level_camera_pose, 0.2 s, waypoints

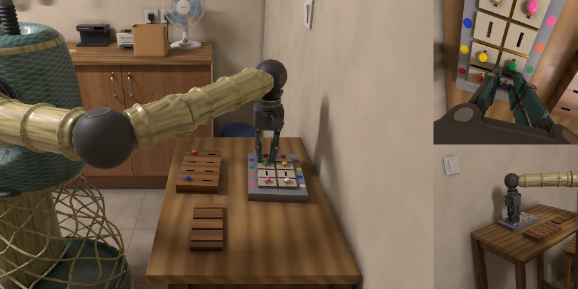R 141 519 980, 0 100 0, -100 0 7, 26. Camera 571, 0 45 89, 100 0 0
R535630495500600500400500507026

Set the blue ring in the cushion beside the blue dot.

R534626495500600500400500506031
